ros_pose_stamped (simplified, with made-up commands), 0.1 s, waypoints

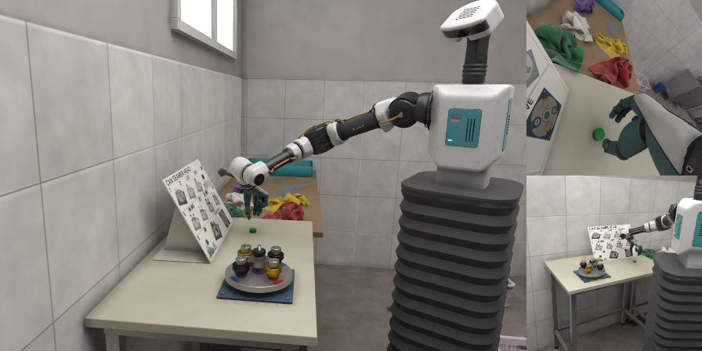R 151 -695 924, 0 0 -100, -99 -11 0, 39, tips 15 20 125, 24 74 125, 6 74 125, -10 40 66, -22 39 59. Base. Camera 1339 199 1379, -80 -57 -20, -58 81 2
pose: {position: {x: 0.1507, y: -0.6952, z: 0.9235}, orientation: {x: -0.744, y: 0.668, z: -0.001, w: 0.003}}
gripper: {position: 0.0389}
thumb: {thumb_x: 0.0147, thumb_y: 0.0198, thumb_z: 0.1245}
index: {index_x: 0.0237, index_y: 0.0739, index_z: 0.1255}
middle: {middle_x: 0.0064, middle_y: 0.0736, middle_z: 0.1249}
ring: {ring_x: -0.0102, ring_y: 0.0399, ring_z: 0.0662}
little: {little_x: -0.0216, little_y: 0.0389, little_z: 0.0593}
base: {forward: 0.0000, left: 0.0000, turn_left: 0.000}

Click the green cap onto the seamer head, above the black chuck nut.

pose: {position: {x: 0.1498, y: -0.6946, z: 0.9205}, orientation: {x: -0.744, y: 0.668, z: 0.000, w: 0.002}}
gripper: {position: 0.0386}
thumb: {thumb_x: 0.0147, thumb_y: 0.0198, thumb_z: 0.1243}
index: {index_x: 0.0237, index_y: 0.0738, index_z: 0.1252}
ring: {ring_x: -0.0103, ring_y: 0.0399, ring_z: 0.0661}
little: {little_x: -0.0211, little_y: 0.0394, little_z: 0.0592}
base: {forward: 0.0001, left: -0.0002, turn_left: 0.000}
